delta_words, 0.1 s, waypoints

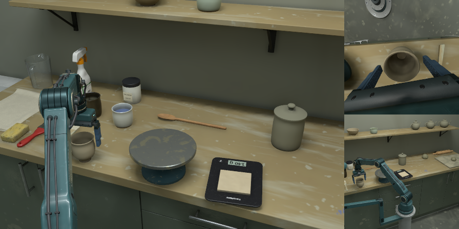R -324 705 1064, 0 100 0, -98 0 22, 110. Camera 784, -1 49 87, 100 2 0

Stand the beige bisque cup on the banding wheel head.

R down 12 cw 1 close 38
